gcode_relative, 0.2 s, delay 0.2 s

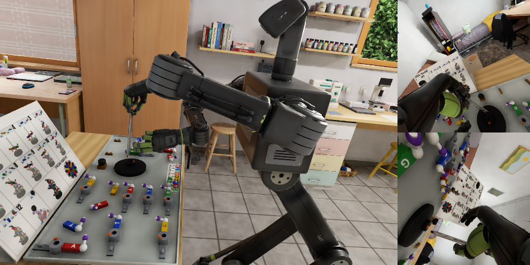R 444 -122 136, 85 -46 -25, 49 87 7, 52, tips 15 13 125, 24 80 125, 6 80 125, -10 41 66, -22 39 60. L 488 -147 252, 17 -10 -98, -97 -19 -15, 0, tips 15 -38 124, 25 -55 126, 6 -44 124, -10 -43 55, -22 -42 51. Base. Camera 314 740 547, -8 -92 -37, -99 4 11

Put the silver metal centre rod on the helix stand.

T1 G91 G1 X0.0 Y0.0 Z0.0 A0.0 B0.0 C0.0 S52.0
T2 G91 G1 X-0.2 Y0.2 Z-0.4
T2 M100 (thumb) 0.6 1.0 0.3
